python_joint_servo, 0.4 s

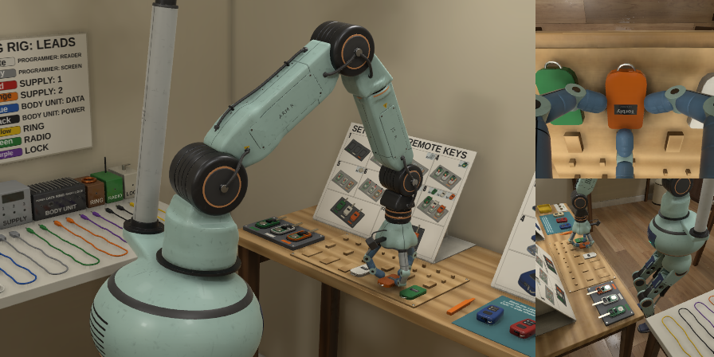R joints -6 39 109 -1 25 -71, 454 50 11, 0 0 -100, 21 98 0, 39, tips 0 -27 133, 24 15 133, -23 13 132. Torso joints 287. Base. Camera -509 -1327 770, 40 87 -30, 91 -41 2
arm.servo_j([-0.103, 0.684, 1.895, -0.024, 0.435, -1.235])
arm.gripper.move(0.039)
arm.move_thumb(0.000, -0.027, 0.133)
arm.move_index(0.024, 0.015, 0.133)
arm.move_middle(-0.023, 0.013, 0.132)
torso.move(0.287)
base.move(0.000, 0.000, 0.000)

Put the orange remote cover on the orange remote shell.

arm.servo_j([-0.272, 0.629, 1.913, -0.069, 0.477, -1.029])
arm.gripper.move(0.025)
arm.move_thumb(0.000, -0.024, 0.131)
arm.move_index(0.020, 0.011, 0.130)
arm.move_middle(-0.021, 0.012, 0.131)
